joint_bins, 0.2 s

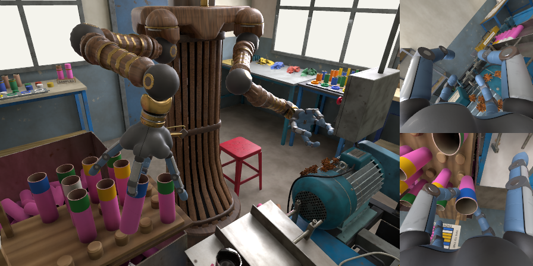R joints 57 103 -100 80 91 -90 53, 744 -560 1156, -4 -28 -96, 86 -51 11, 46, tips 0 -33 178, 127 0 173, 0 33 178, -121 0 175. L joints -43 83 137 134 28 -116 -29, 644 246 1085, 97 -26 0, -26 -97 0, 79, tips 0 50 179, 49 0 179, 0 -49 179, -49 0 179. Torso joints 401. Base. Camera 1321 -666 1598, -80 40 -45, 44 90 1

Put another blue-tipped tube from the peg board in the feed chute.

115 130 123 141 122 125 135 42 128 128 128 128 128 128 128 128 128 128 128 128 128 128 128 128 128 128 128 103 128 128 128 128 128 128 128 128 128 128 128 128 128 128 128 128
